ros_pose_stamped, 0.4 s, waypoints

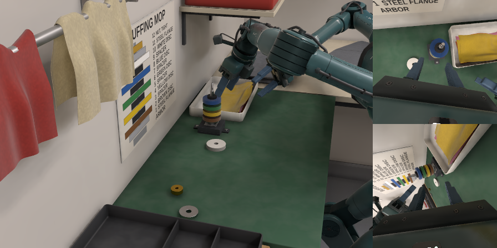R 448 -123 113, 59 66 -46, -31 -34 -89, 50. L 526 29 156, 41 -14 -90, -34 -94 0, 54. Base. Camera 229 1330 700, 28 -85 -44, -95 -30 -1
right_pose: {position: {x: 0.4477, y: -0.1226, z: 0.1130}, orientation: {x: -0.799, y: 0.305, z: -0.185, w: 0.484}}
right_gripper: {position: 0.0503}
left_pose: {position: {x: 0.5263, y: 0.0291, z: 0.1561}, orientation: {x: 0.961, y: -0.166, z: 0.219, w: 0.037}}
left_gripper: {position: 0.0539}
base: {forward: 0.0000, left: 0.0000, turn_left: 0.000}

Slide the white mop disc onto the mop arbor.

right_pose: {position: {x: 0.4479, y: -0.1223, z: 0.1129}, orientation: {x: -0.799, y: 0.305, z: -0.185, w: 0.484}}
left_pose: {position: {x: 0.5279, y: 0.0956, z: 0.1360}, orientation: {x: 0.964, y: -0.142, z: 0.221, w: 0.033}}
left_gripper: {position: 0.0728}
base: {forward: -0.0001, left: -0.0002, turn_left: 0.000}
